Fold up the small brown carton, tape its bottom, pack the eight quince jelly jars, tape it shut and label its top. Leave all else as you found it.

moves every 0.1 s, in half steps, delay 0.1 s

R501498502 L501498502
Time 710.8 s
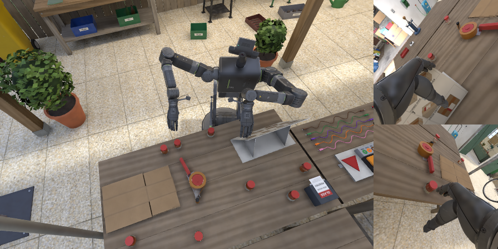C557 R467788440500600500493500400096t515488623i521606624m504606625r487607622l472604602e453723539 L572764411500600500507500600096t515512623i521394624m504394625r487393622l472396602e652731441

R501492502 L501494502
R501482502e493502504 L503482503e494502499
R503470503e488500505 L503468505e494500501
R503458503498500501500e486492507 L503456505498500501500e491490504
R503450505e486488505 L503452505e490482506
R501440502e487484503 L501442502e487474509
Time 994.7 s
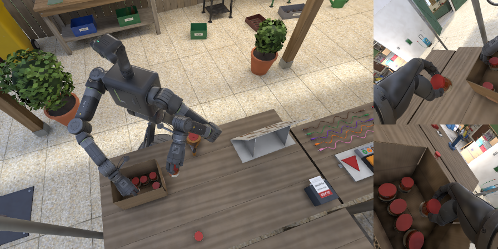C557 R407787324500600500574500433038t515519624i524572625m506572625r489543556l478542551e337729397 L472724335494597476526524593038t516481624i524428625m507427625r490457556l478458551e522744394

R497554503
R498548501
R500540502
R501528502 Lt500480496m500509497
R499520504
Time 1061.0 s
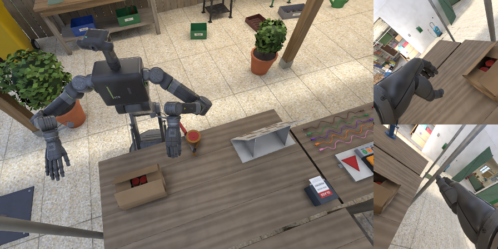C557 R334728344506597476524476406030t555604574i527643597m504653602r482645597l460624584e270731414 L468729358499597476503524597045t515483624i521423626m504423625r487422621l472420609e511738437

hold
Rr500499500
hold
hold
Rr500499500 B499499502
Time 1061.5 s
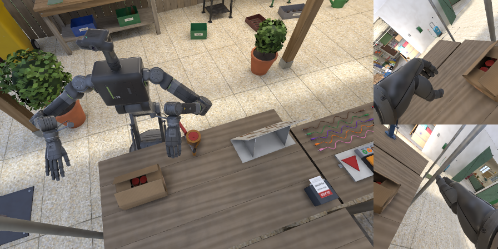C557 R334729344506597476524476406030t555604574i527643597m504653602r483642601l460624584e270731414 L468729358499597476503524597045t515483624i521423626m504423625r487422621l472420609e511738437

Rr500499500 B493495511
Rr500504495 B484487526
B474477542
B466469556
B459463566
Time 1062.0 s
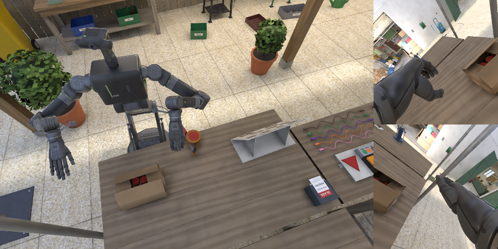C557 R339729347508597477534476409030t555604574i527643597m504653602r483642601l460624584e266730411 L471729375501597476493524597045t515483624i521423626m504423625r487422621l472420609e505738459

B456460572
Rr500499500 B456460573
Rr499503496 B458461571
B462465564
B468471553
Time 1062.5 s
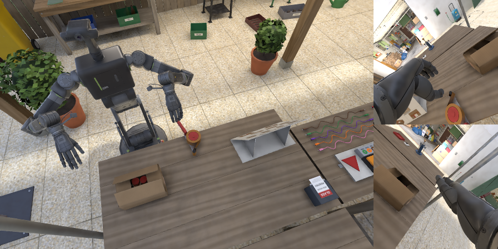C557 R347728357514597480555475420030t555604574i527643597m504653602r483641602l460624584e262731400 L467729418508597477469525592045t515483624i521423626m504423625r487422621l472420609e480738506

L501500496 B477480538
Rr500503496 B486488522
Rr500499500
Rr500503496
hold
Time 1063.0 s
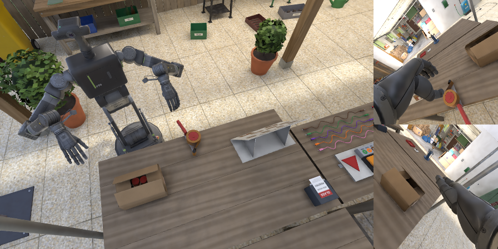C557 R349729360515597481561476425030t555604574i527643597m504653602r483640603l460624584e261731396 L464729429510597477462524589045t515483624i521423626m504423625r487422621l472420609e470738519

hold
hold
hold
Lt500501500i500499500
Lt500506501i500493501m500496500r500499500
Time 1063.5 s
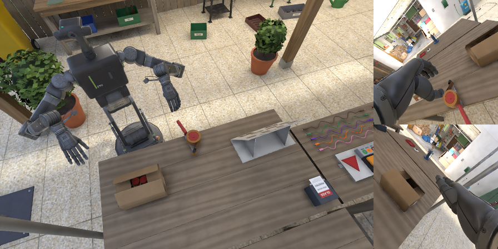C557 R349729360515597481561476425030t555604574i527643597m504653602r483642601l460624584e261731396 L464729429510597478462524589045t515483624i521423626m504423625r487422621l472420609e470738519

Lt500516501i500486501m500487501r500492501l500496500
Lt500522500i500477499m500482501r500485501l500489498
Lt500522498i500479498m500481501r500477501l499480495
Lm500483499r500480499l500481493
Lr500487498l500488495
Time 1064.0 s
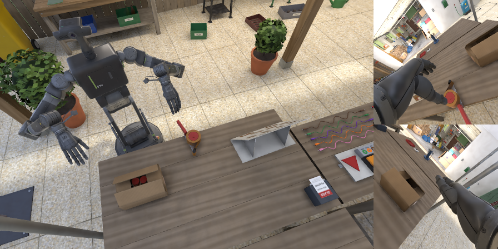C557 R349729360515597481561476425030t555604574i527643597m504653602r483642601l460624584e261731396 L465729429509597478462524589096t515510624i521395624m504399627r487398623l472400605e470738519

Lr500495499l500495497
hold
L501510506499494504500t500501500
Rr500499500 L505534514498482510500
Rr500503496 L509566523493468519500
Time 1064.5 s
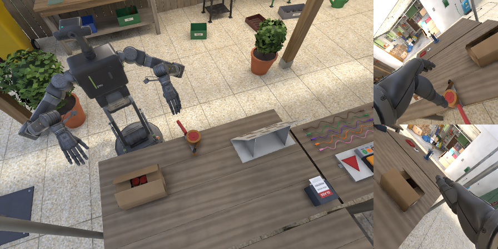C557 R349729360515597481561476425030t555604574i527643597m504653602r483641602l460624584e261731396 L465732430508597477457524587096t515512623i521394624m504394626r487393622l472397603e470740521

L511594531491454527500
L513614540490444533500
L514624545489438534500
L514632545489436536500
L514632545489436536500
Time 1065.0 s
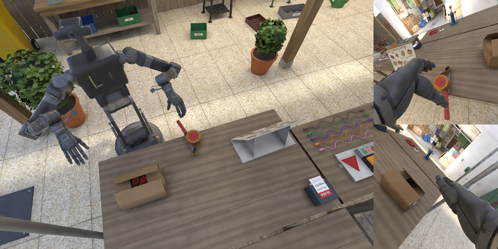C557 R349729360515597481561476425030t555604574i527643597m504653602r483642601l460624584e261731396 L468759439494595469418513555096t515512623i521394624m504394626r487393622l472397603e459754537

L514634545489434536500
L513636547489434536500
L512630544489436534500
L511614540490444531500
L509592531492454525500
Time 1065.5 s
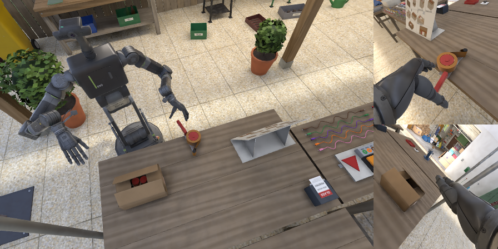C557 R349729360515597481561476425030t555604574i527643597m504653602r483642601l460624584e261731396 L470791449486588454401487506096t515512623i521394624m504394626r487393622l472397603e438770546

L509570523495466519500
L505544514497478512500
L502520507
hold
L500498500500500500500
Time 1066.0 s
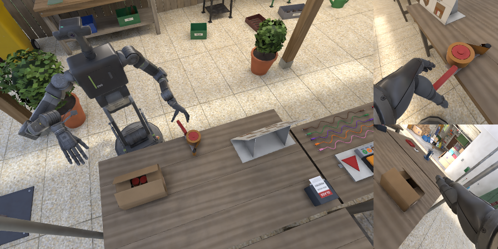C557 R349729360515597481561476425030t555604574i527643597m504653602r483642601l460624584e261731396 L472801452486585450403478489096t515512623i521394624m504394626r487393622l472397603e431774547

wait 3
L500498498
Rr500499500 L503498497
Rr499503496
hold
hold
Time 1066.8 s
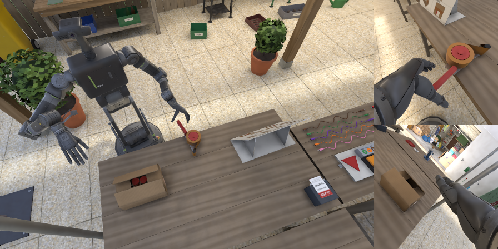C557 R349729360515597481561476425030t555604574i527643597m504653602r483641602l460624584e261731396 L472801452486585450403478489096t515512623i521394624m504394626r487393622l472397603e431774546

L504508493t500495501i500505501m500504499r500505500l500502501
Rr500503496 L508520483500502500500t500492502i500507502m500501500
L512534474t500497501i500503501m500501500r500501500e505504479
L512542468500502500500t500499500m500502500r500501500
L507550465t500501500
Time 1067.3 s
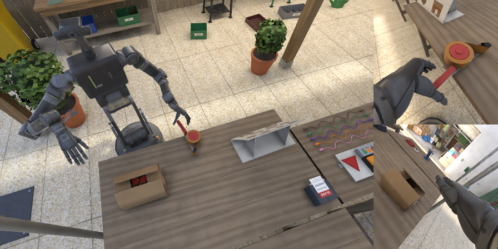C557 R349729360515597481561476425030t555604574i527643597m504653602r483642601l460624584e261731396 L474807447485585450403477490094t515507624i521399626m504397625r487397622l473401605e432775543

L498552465
L493550469
L492544473
L494532482
L495522486
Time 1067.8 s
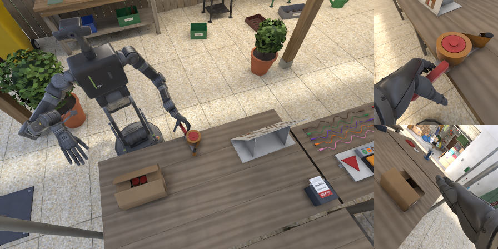C557 R349729360515597481561476425030t555604574i527643597m504653602r483642601l460624584e261731396 L473819440485585450403477490094t515508624i521399626m504398625r487398622l473401605e428779536

hold
L500504498
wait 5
L501498502
hold
hold
hold
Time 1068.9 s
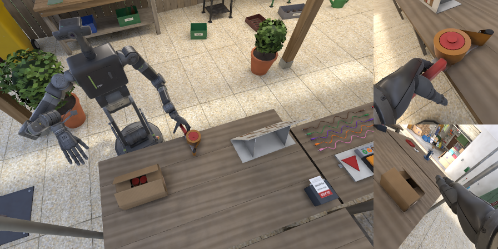C557 R349729360515597481561476425030t555604574i527643597m504653602r483642601l460624584e261731396 L473820439485585450403477490094t515508624i521399626m504398625r487398622l473401605e428779535

Lt501495500i501501500m500513500r500510501l497504502
Lt503485502i501513503r499513502l496510504
Lt503470503i502514503m498507503r496514501l497512505
Lt503470500i501514502m499513499r497513500l498512504
Lt503467496i500514501m500513499r499513499l499512503
Lt504468492i499514500m502513498r501513499l499512502
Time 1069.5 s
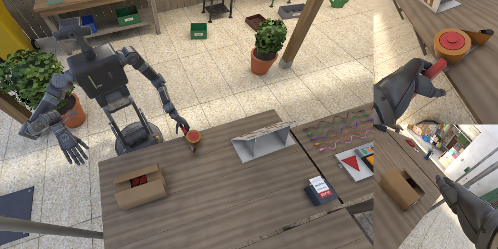C557 R349729360515597481561476425030t555604574i527643597m504653602r483642601l460624584e261731396 L473820439485585450403478490045t519476627i523415629m503416626r484417623l469417611e428779535

Lt504471489i499513499m501512497r501513498l500512501
Lt504473487i499513499m501512497r502512497l502512500
Lt504475483i499513498m500512496r502512497l503511500
Lt503476480i499513497m500511495r502512496l504511499
Lt502477479i500512498m500511495r501511495l504511498
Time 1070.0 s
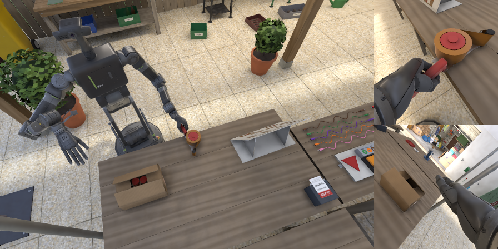C557 R349729360515597481561476425030t555604574i527643597m504653602r483642601l460624584e261731396 L473820439485585450403477490000t524440614i521429628m504436621r487437619l471436613e428779535

Lt500478477m501511494r501511495l504510498
Lt499479477m501510494r501511494l504510497
Lm500510493r502510494l504510496
hold
L500492502
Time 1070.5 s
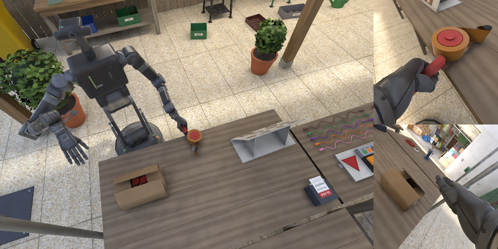C557 R349729360515597481561476425030t555604574i527643597m504653602r483642601l460624584e261731396 L473821439485585450403477490000t523437610i521427628m505453611r489455610l476454608e428779535

hold
hold
hold
Lm501508492r501509492l500496500
Ll503503498
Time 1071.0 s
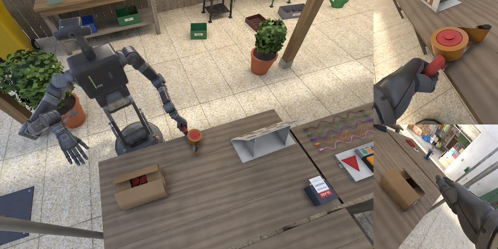C557 R349729360515597481561476425030t555604574i527643597m504653602r483642601l460624584e261731396 L472820439484585450403476490000t523438610i520427628m505455609r489457609l477455607e428779535

Lm501508492r501508492l505509495
Lm500507491r501507491l505509495
Lm500506491r501507491l504507495
Lm499506491r501506491l503504496
Lm500505491r501506491l503502497
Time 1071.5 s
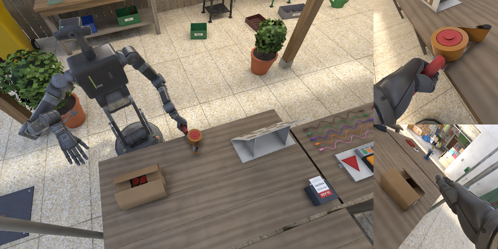C557 R349729360515597481561476425030t555604574i527643597m504653602r483642601l460624584e261731396 L472820439484585450403476490000t523438610i520427628m506468594r491471594l480465601e428779535

Lm499505491r501505491l503501497
hold
Lm500503491r500501494l503501497
Lm500504491r500500495l503502497
Rr500499500 Lr500500496l503502497
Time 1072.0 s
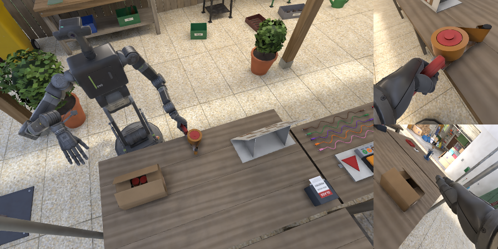C557 R349729360515597481561476425030t555604574i527643597m504653602r483642601l460624584e261731396 L472820439484585450403476490000t523438609i520427628m505470586r492476582l481469596e428779535

Rr500503496 Lm500504494r500500495l503501497
L502484500r500500495
L500464500r499500495l503500497
L502436500e519490505
L500412502
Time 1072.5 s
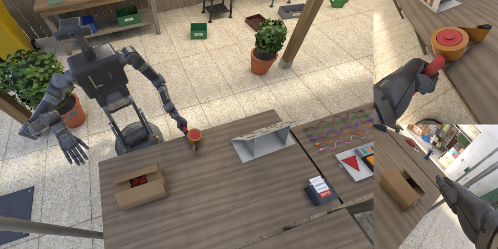C557 R349729360515597481561476425030t555604574i527643597m504653602r483642601l460624584e261731396 L472816439484585450403476490000t523437609i520428628m505470586r492476578l481470592e429778535

L501398502
L500402502l503501496
L500422502
L500440500l503501496
L500462500l503501496
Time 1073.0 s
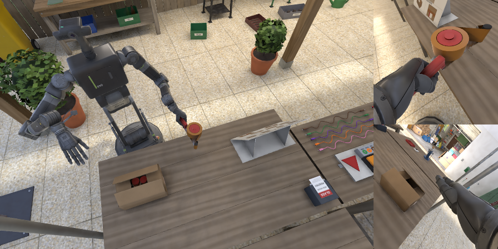C557 R349729360515597481561476425030t555604574i527643597m504653602r483642601l460624584e261731396 L473796439485585450403477490000t523437609i521428628m505470586r491476578l481472589e435776532

L500480500l503501496
Ll504501496
L500496502
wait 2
L500496502497500495500
R513498505500498500500 L504482499498506489500
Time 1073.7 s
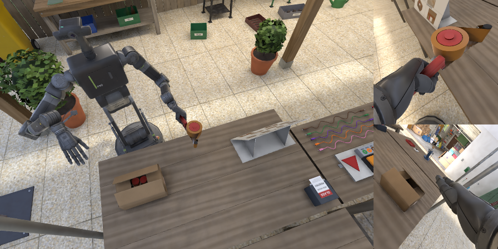C557 R349729360515597481561476425030t555604574i527643597m504653602r483642601l460624584e261731396 L473793439485585450403477490000t523437609i521428628m505470586r491476578l482473585e436775532

R534496511498496500500 L512460493502514482500e532480497
R566496518499492498500 L522430485509526471500
R593496523497490497500 L530406479513536462500
R615496528497486495500r500499500 L537388474515544454500
R622494530497486497500r500503496 L539380475516546452500
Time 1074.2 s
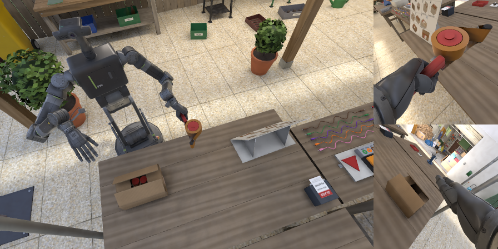C557 R366728364518596481566474430030t555604574i527643597m504653602r483641602l460624584e277734391 L479776435495592461401500512000t523437609i521428628m505470586r491476578l482473585e448767528

R626494533497486495500 L539372475516550450500
R624494532497486495500r499505494 L537374474516550450500
R624494532497484495500 L537374474517550449500e561422486
R622494532495484495500 L537376476516548450500e554422489
R622494532495486495500r500499500 L537374476516548450500e547424491
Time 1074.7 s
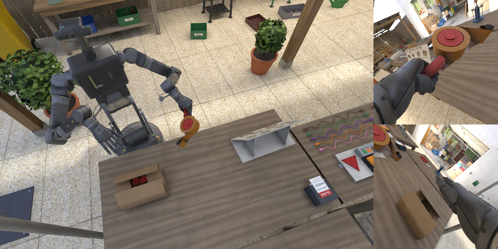C557 R398727371523595481574470439030t555604574i527643597m504653602r482642601l460624584e305734387 L490747429521594474422532554000t523437609i521429628m505470585r491476578l482473585e465749523

R624494532497486495500r500503496 L537374476514550450500
R624494532497486495500 L535374476514550450500
R622494532498484493500 L537374476516550450500
R622496530496484493500 L535376476516550452500
R622494530496486493500 L535376476516550452500
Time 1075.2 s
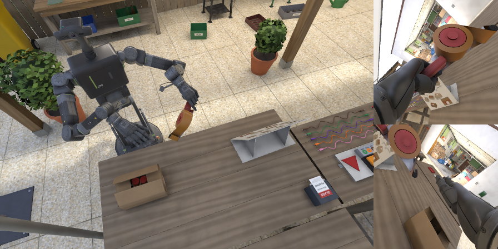C557 R430727379529594483580466450030t555604574i527643597m504653602r483642601l460624584e329731392 L501717423549584475470543585000t523437609i522430628m505470585r491475577l482473585e473731520

R613494528497488495500r500499500e585470533 L535378476516550452500
R601494527497488495500r500503496e572470532 L539376477516550452500
R578494519497490495500e553472525 L538378478515550454500l503500497
R556498514499492496500e537470515 L536378478515550454500r500500497
R533494506e521472507 L534376478516550452500i500511498m500503495r500500497l503500496
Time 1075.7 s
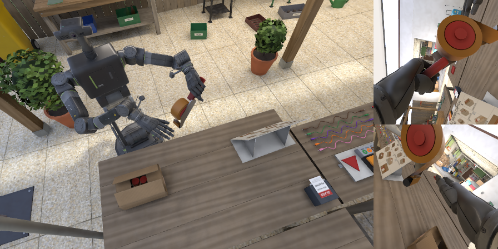C557 R454726385533593483583463459030t555604574i527643597m504653602r483642601l460624584e346723399 L512687417566565462524529593000t522435607i522431628m505471584r491475576l481473583e476714511

Re510482502 L537376476518550453500t500482481i499512497m500503494r500500497l503500496
R500498502r500499500 L536384478517548455500i499513497r500500497
Rr499503496 L531396483514542460500m501503493
L524416487512534468500
L516436492508524477500
